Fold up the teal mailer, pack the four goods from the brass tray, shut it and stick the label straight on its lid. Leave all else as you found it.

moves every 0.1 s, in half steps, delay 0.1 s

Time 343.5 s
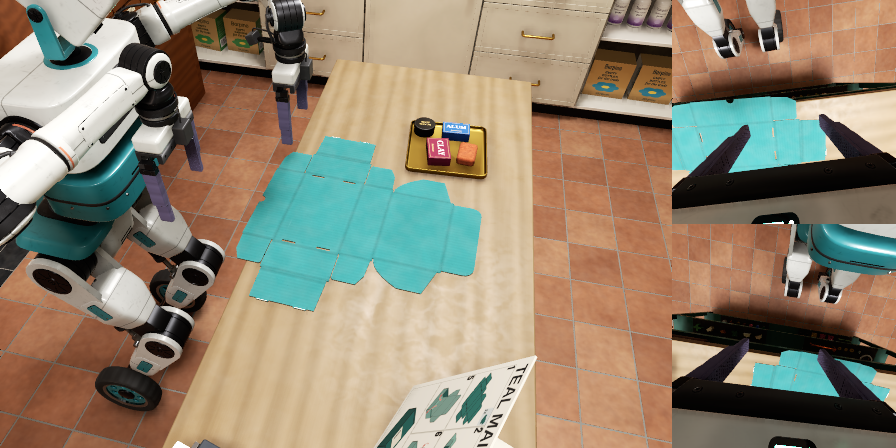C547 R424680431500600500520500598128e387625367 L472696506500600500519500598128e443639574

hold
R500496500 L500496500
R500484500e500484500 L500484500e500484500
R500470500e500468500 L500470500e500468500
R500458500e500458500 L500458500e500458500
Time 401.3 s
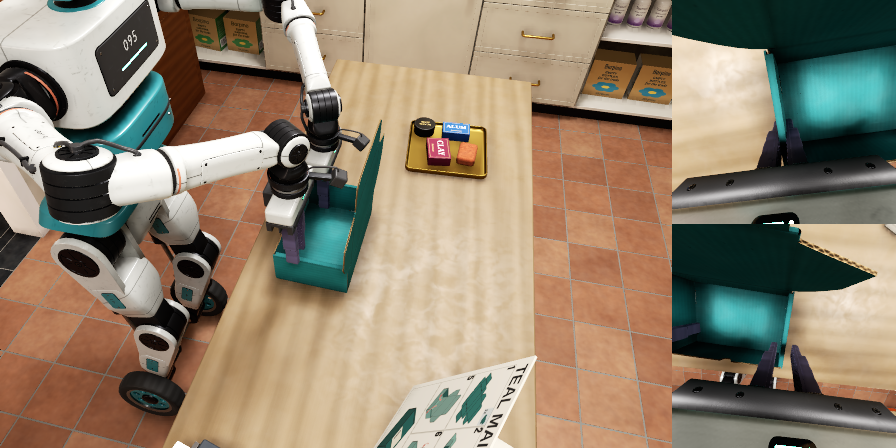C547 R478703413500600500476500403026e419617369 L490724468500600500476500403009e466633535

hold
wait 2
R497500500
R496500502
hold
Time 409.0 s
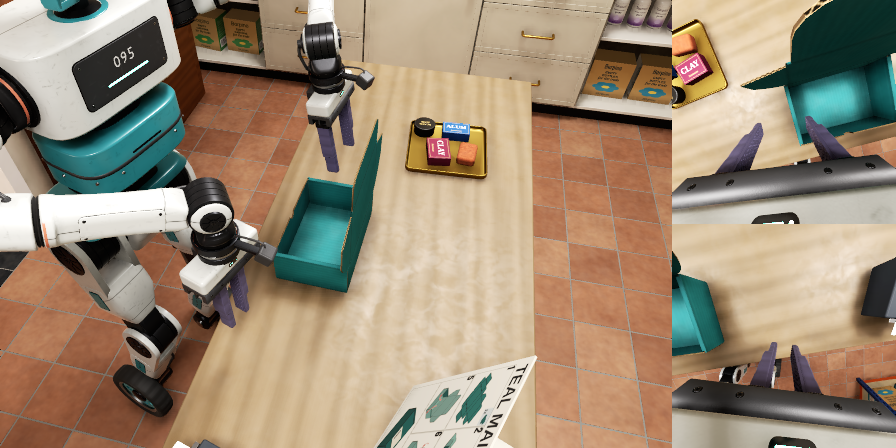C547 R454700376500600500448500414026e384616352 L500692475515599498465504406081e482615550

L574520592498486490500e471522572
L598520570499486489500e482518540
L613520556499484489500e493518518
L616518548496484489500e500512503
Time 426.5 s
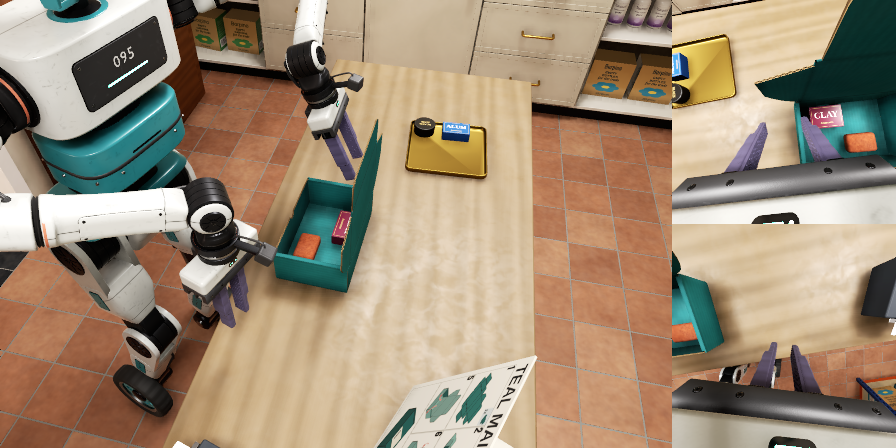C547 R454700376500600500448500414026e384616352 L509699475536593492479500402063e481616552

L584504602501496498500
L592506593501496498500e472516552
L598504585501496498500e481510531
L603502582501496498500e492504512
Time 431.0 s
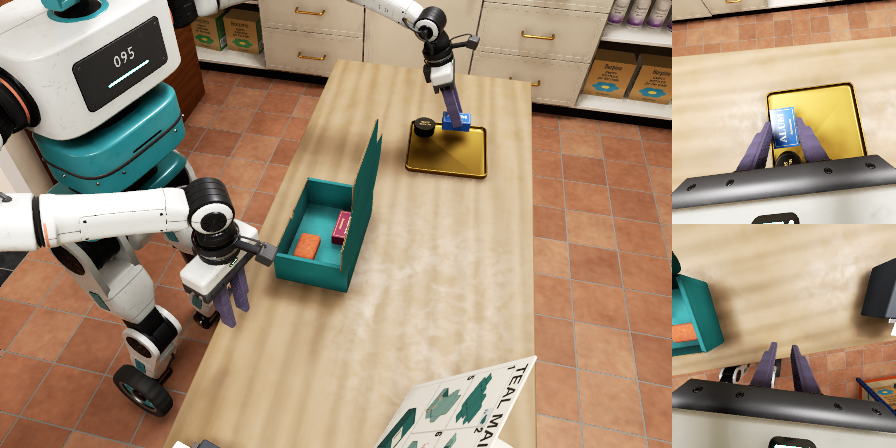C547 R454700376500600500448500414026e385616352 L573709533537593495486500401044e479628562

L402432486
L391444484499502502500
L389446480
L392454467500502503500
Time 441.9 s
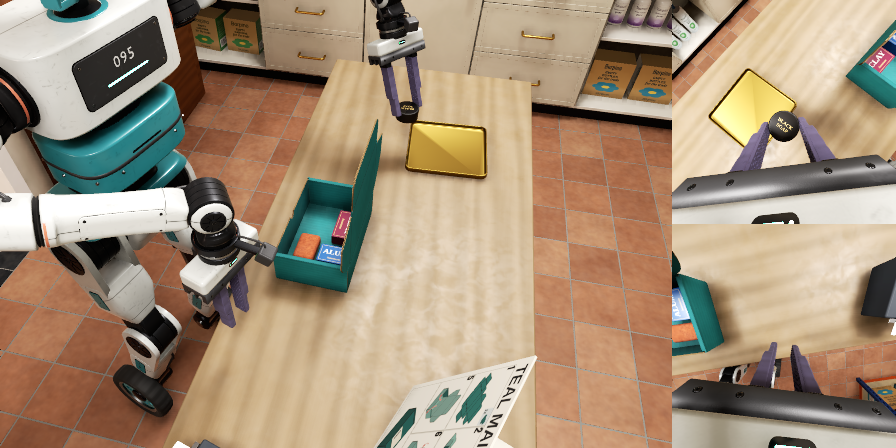C547 R454700376500600500448500414026e385616352 L536692514523593470419501441054e464624582

L424470401500476503500
L422488400500468503500
L424506401500464503500
L424524401500462503500e549464421
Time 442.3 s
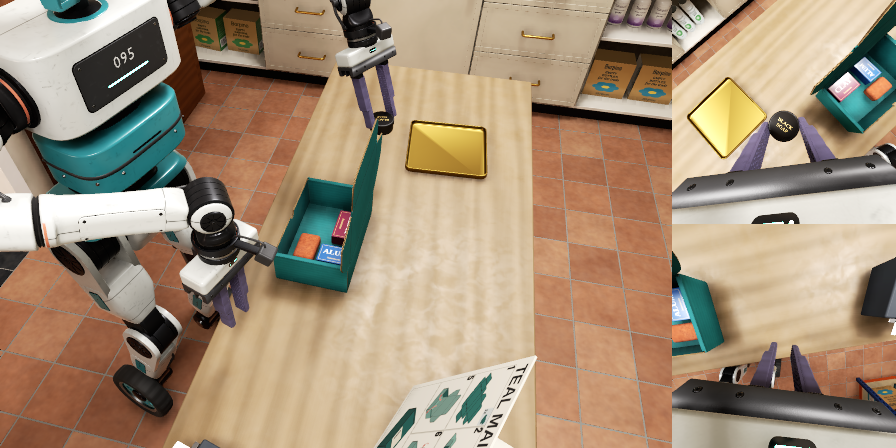C547 R454700376500600500448500414026e385616352 L520685492527593475430501429054e468618576

L425532403499462502500e550464404
L424534401497462500500e549470387
L424534401497462500500e544480367
L425532406498462499500e535490359
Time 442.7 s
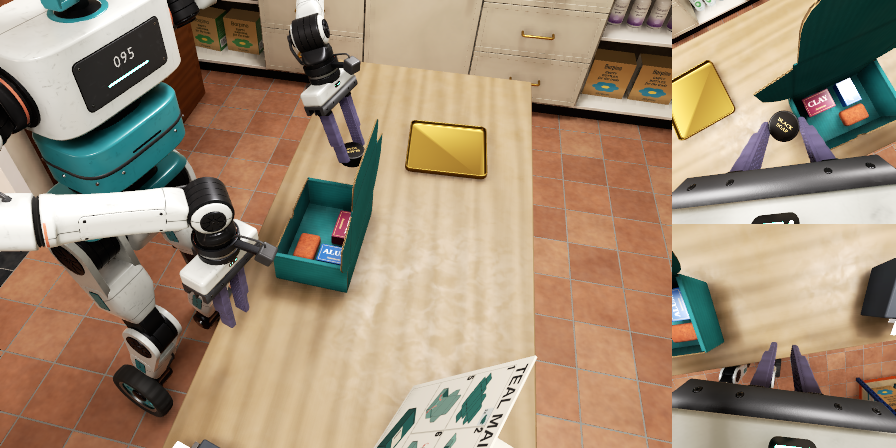C547 R454700376500600500448500414026e385616352 L505691474531593483449501414054e479611555

L441526424497468497500e520496381
L457518445496478499500e505496413
L476508472497490500500e501498456
Le500504487
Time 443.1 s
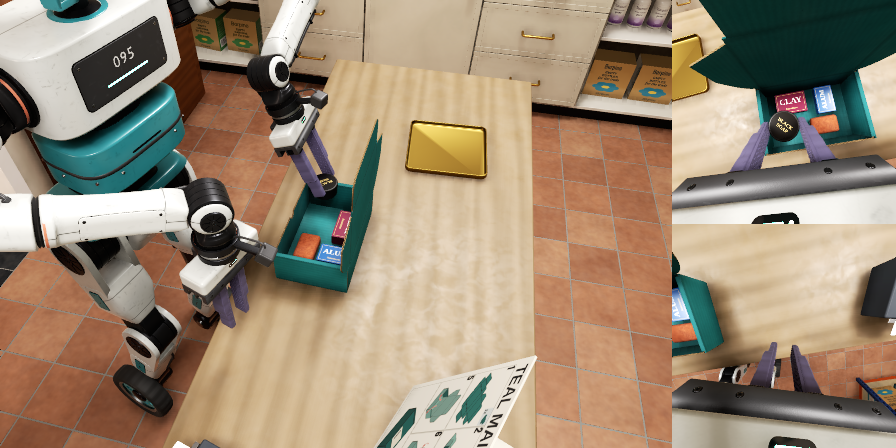C547 R454700376500600500448500414026e385616352 L490697454536593491474500403054e484609529

L500500500
hold
L500504500
L500528500
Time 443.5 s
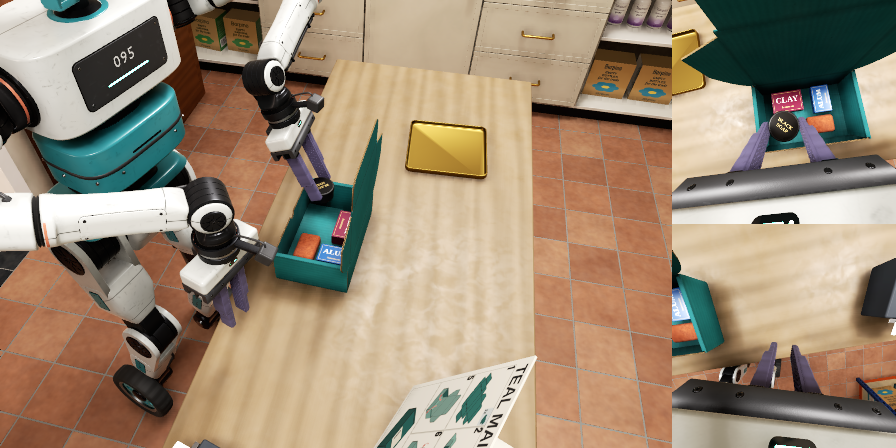C547 R454700376500600500448500414026e385616352 L489698453536593490475500403054e484609527

L500556500
L501578498
L501584498e508544478
L500570500e506536484
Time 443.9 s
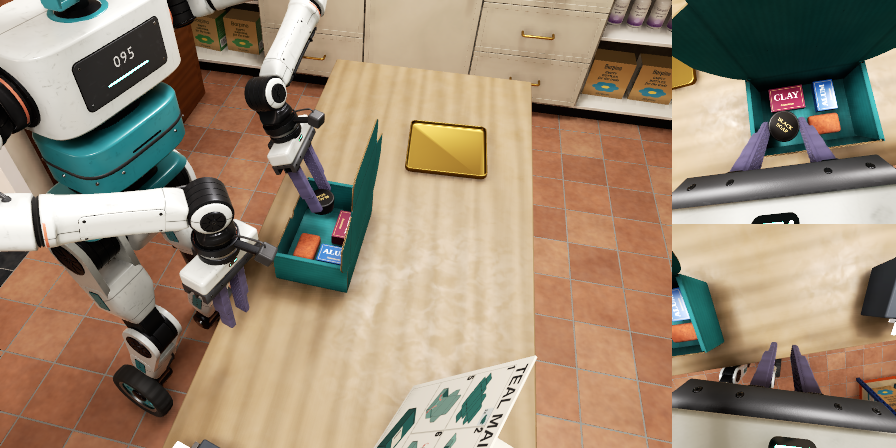C547 R454700376500600500448500414026e385616352 L489709453536593491475500403054e485616525

L499546502500500500510e503526490
L500522503e501512496
L500506500
hold
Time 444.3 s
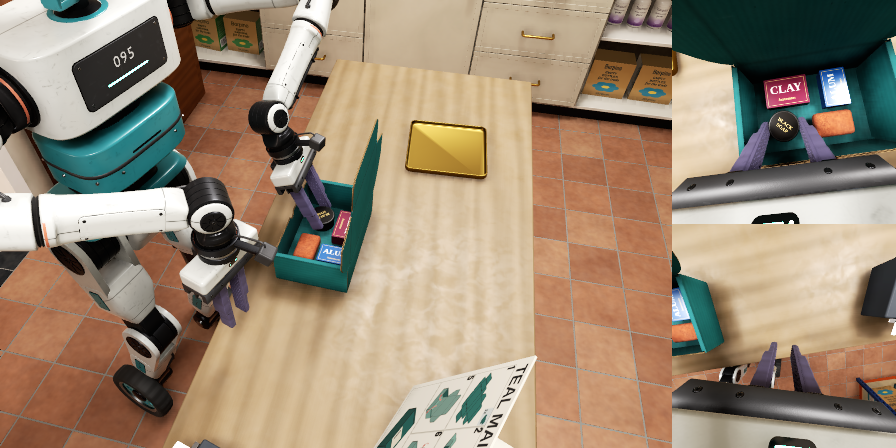C547 R454700376500600500448500414026e385616352 L489720453536593491475500403054e486621522

hold
hold
hold
hold
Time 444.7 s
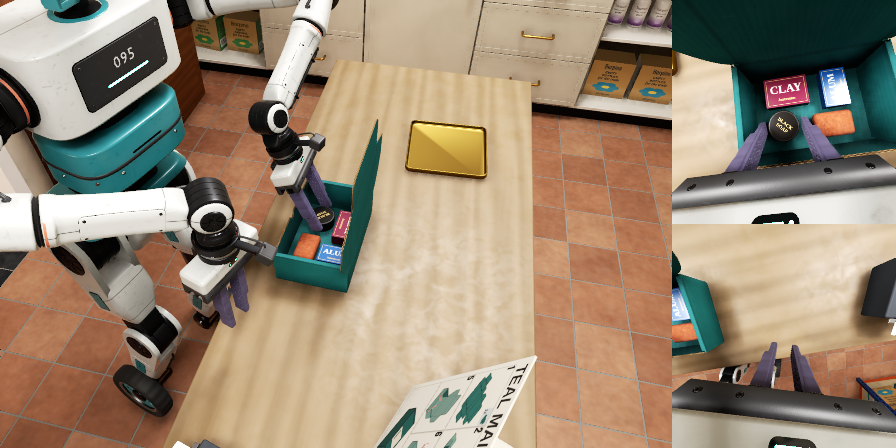C547 R454700376500600500448500414026e385616352 L489720453536593491475500403063e486621522

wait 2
R500472500 L500470500
R500442500 L501436498
R500428500 L502400501
R499436502 L500378500e485430530
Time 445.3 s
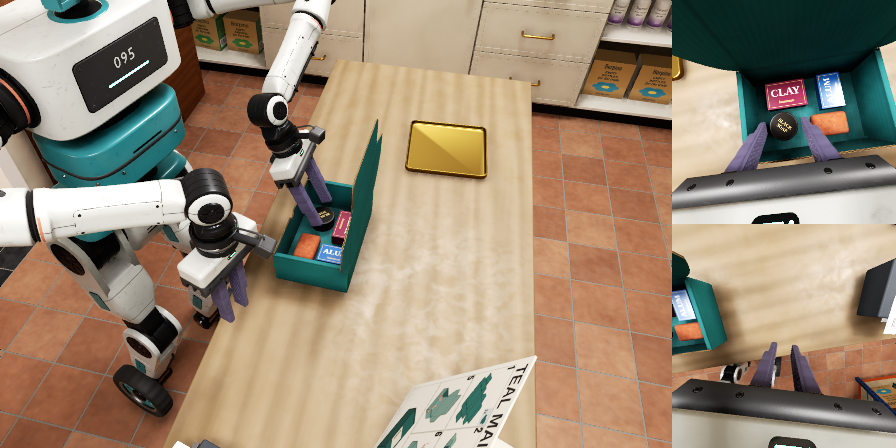C547 R454696376500600500448500414026e384614353 L489715453536593491475500403064e486618524

R500462500 L500366500e480426527
R500488500 L500368500e478436526
L500392500e480450520
L500424500
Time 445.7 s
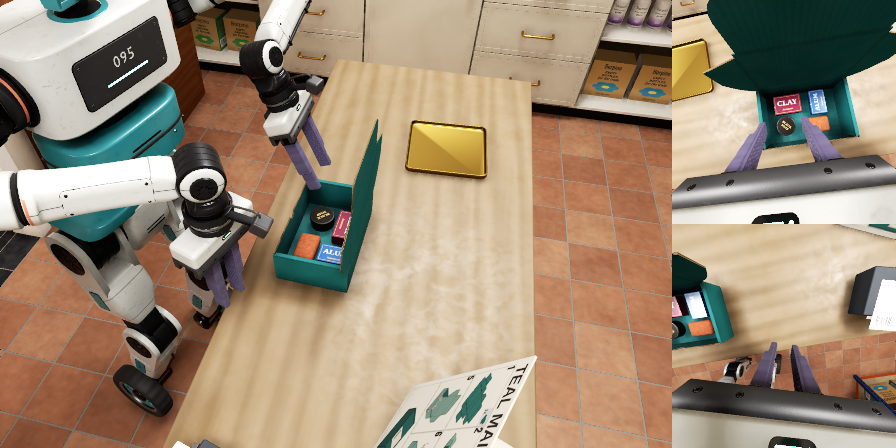C547 R454685376500600500448500414026e383611353 L489689453536593490475500403064e482603530

R500500500 L500462500
hold
L503500500
hold
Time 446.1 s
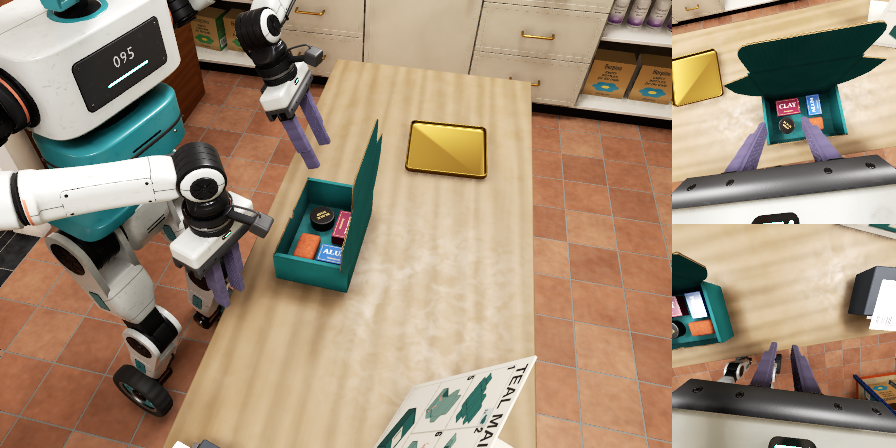C547 R454685376500600500448500414026e383610353 L489675453536593491475500403064e480599532

R500502500 L500502500
R500510500e500506500 L500510500e500510500
R500524500e500522500 L500526500e500524500
R500540500e500536500 L500540500e500538500
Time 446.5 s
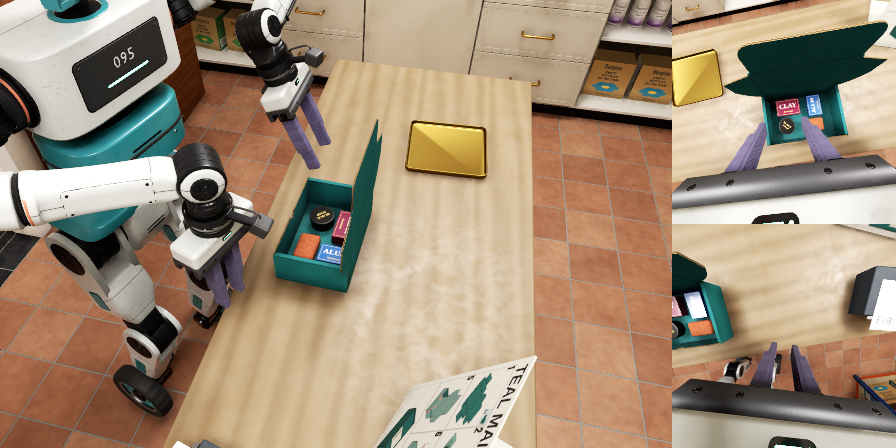C547 R454686376500600500448500414026e383611353 L489675453536593491475500403064e480600532

R500550500e500546500 L500550500e501546498
R500552500e501548498 L500552500e503548500
R500544500e500542500 L500544500e500542500
R500542500e500540500 L500540500e500540500
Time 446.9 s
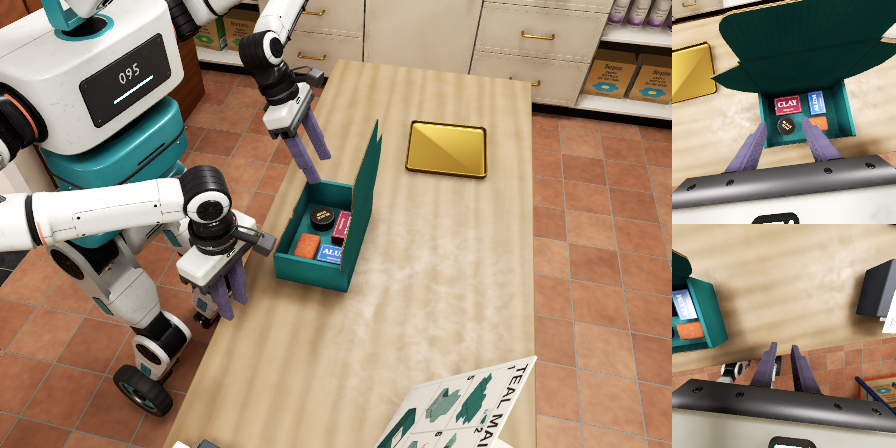C547 R454696376500600500448500414026e383620353 L489686453536593491475500403064e480609531

R500538500e500540500 L500538500e500540500
R500532500e500538500 L500532500e499536502
R500518500e499526502 L500518500e497526503
hold
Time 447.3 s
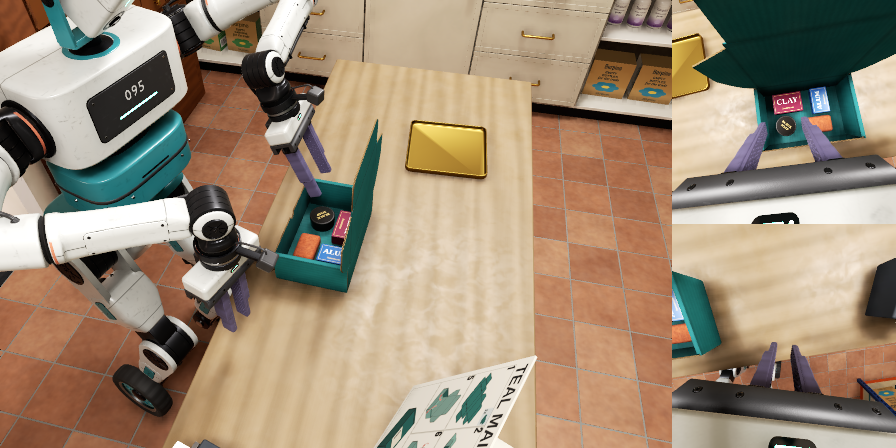C547 R454705376500600500448500414026e383629353 L489694453536593491475500403064e480618531

R500500500
hold
hold
hold
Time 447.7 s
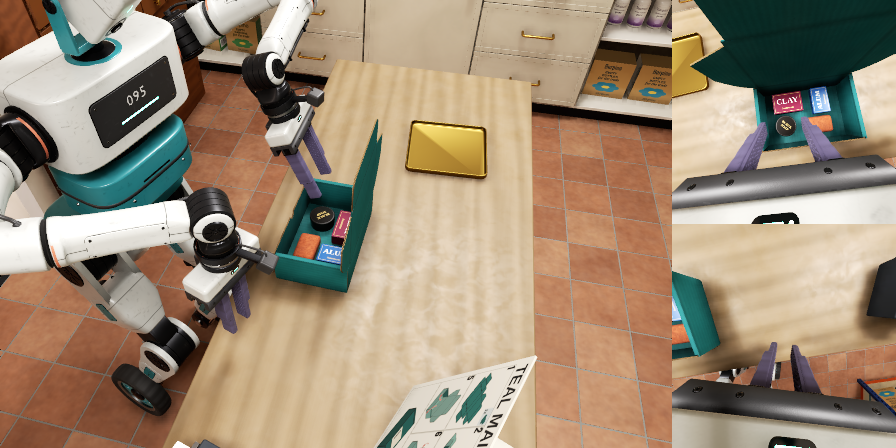C547 R454705376500600500448500414026e383630353 L489695453536593491475500403064e480619532

B495500498
B483500492
B468500485
B455501478
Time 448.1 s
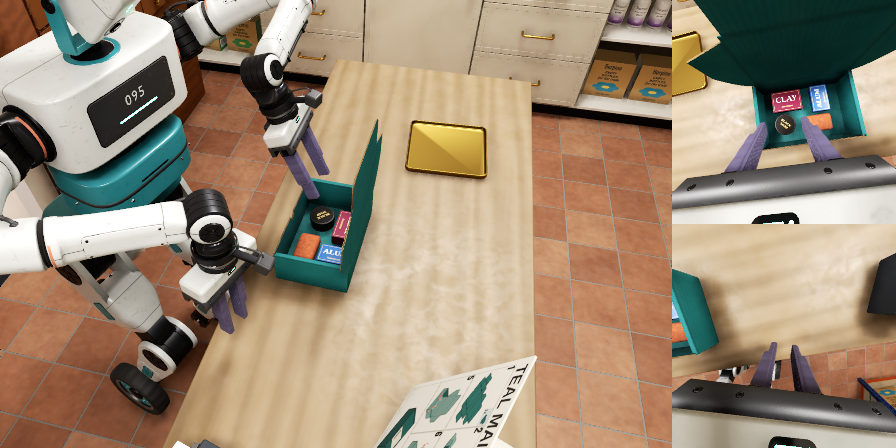C547 R451706376499600500448500415026e379630355 L487695453536593491474500403064e478619532

B447501474
R498498499 B444502473
B446501474
R500500500 L500500500 B453501477
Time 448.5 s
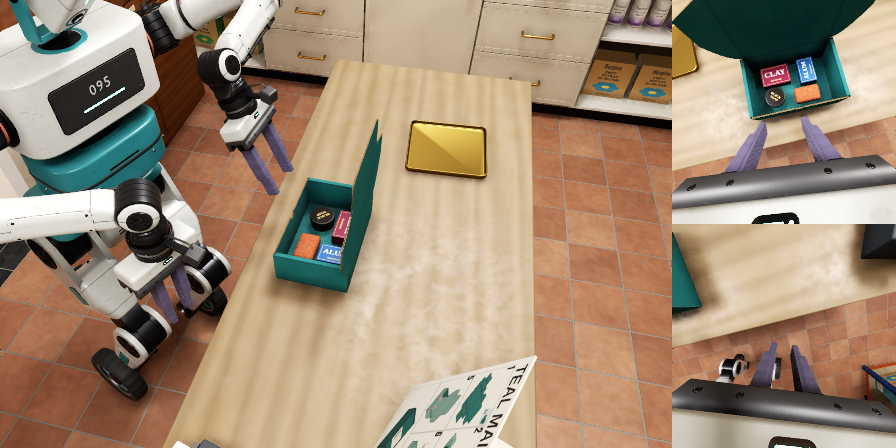C547 R424705382500600500441500419026e351630365 L465695456535593488467500406064e463619535

B465501483
R503502500 B481501490
B498500495
L504504498 B514500492
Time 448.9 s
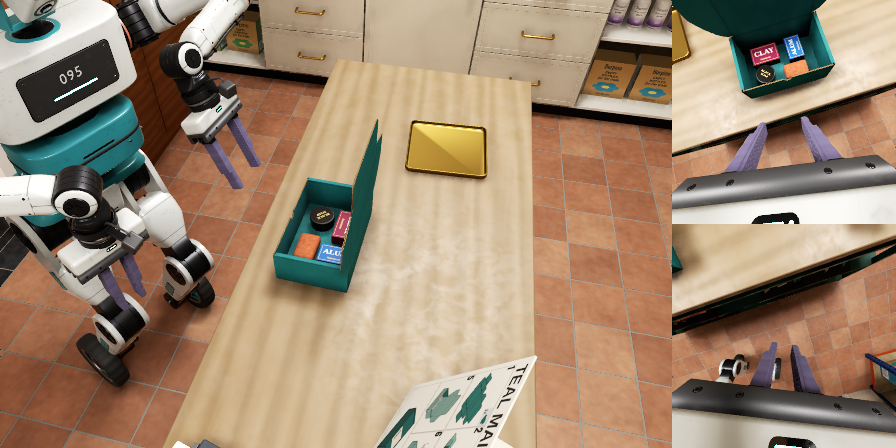C547 R404705387500600500437500422026e330630374 L449694459535593486462500408064e451619538

B528499484
B540499474
B550498467
B556498463
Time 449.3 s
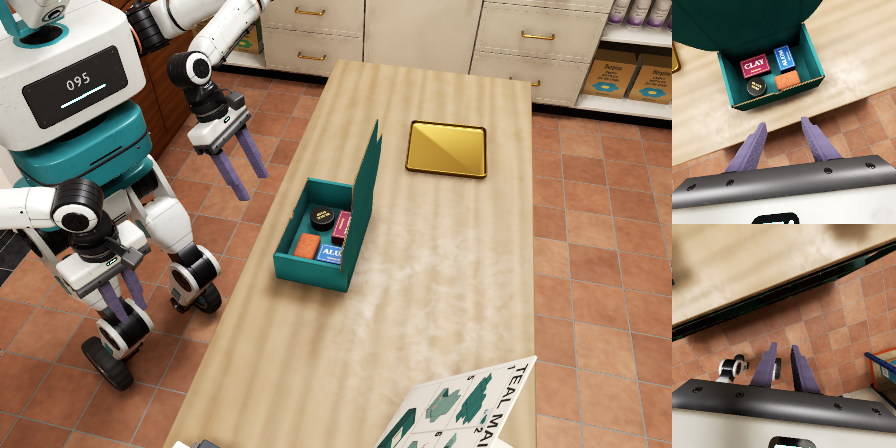C547 R407705380500600500435500424026e333630368 L454695450534593484459500409064e462619526

L500502497 B558498461
B556498462
B551498466
B542499472
